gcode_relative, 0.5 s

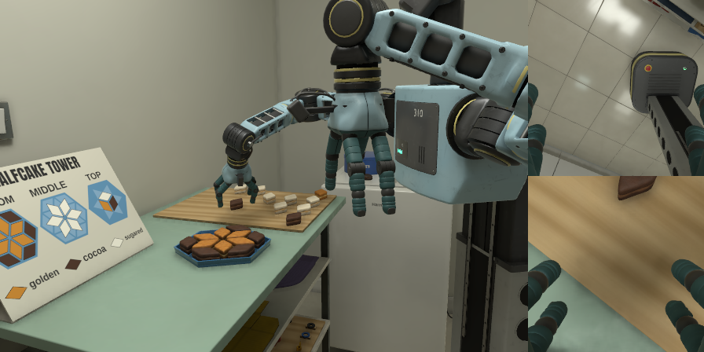R 497 -378 84, 7 -48 -88, -99 -15 1, 82, tips 19 -49 131, 19 49 131, -19 49 131, -19 -49 131. L 360 337 270, 0 0 -100, 0 -100 0, 112, tips 19 66 131, 19 -66 131, -19 -66 131, -19 66 131. Base. Camera 545 885 419, -11 -97 -21, -99 12 -4

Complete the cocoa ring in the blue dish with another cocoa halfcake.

T1 G91 G1 X1.8 Y-60.1 Z-1.2 A0.2 B-0.3 C20.7 S81.7
T2 G91 G1 X0.0 Y-0.3 Z0.1
